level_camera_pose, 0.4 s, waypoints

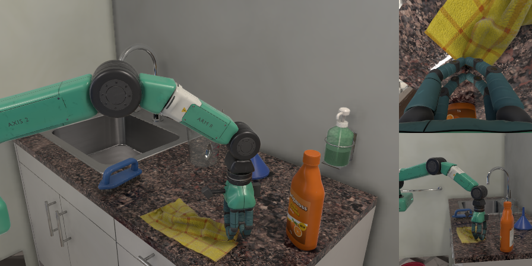R 98 606 785, 0 100 -2, -18 2 98, 0, tips 18 -6 148, 18 6 148, -18 7 148, -18 -5 148. Camera 636, 0 39 92, 100 -1 0
R524652446500600498482502598000t500500500i500500500m500500500r500500500

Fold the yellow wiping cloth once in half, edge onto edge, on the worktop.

R525643449t501536474i500451457m500452460r500548458
